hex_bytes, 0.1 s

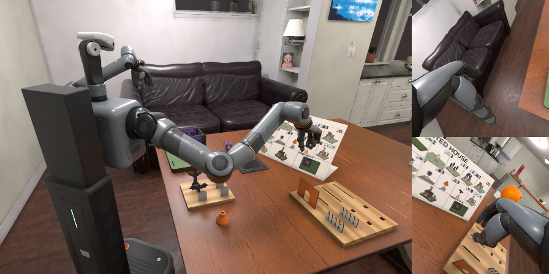R 433 441 868, 9 99 5, 86 -11 50, 23, tips 17 27 123, 25 67 124, 6 66 124, -13 40 66. L -373 301 1402, 0 100 0, -35 0 -94, 96, tips 17 13 122, 29 -106 123, 6 -107 125, -18 -107 121. Base. Camera 673, 0 42 91, 100 -1 0

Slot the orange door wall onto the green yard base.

80D80E809800800800C0D8008008008008008008008008008008008008008008008008008000008008008008008008008008008008008008007FA8007A2
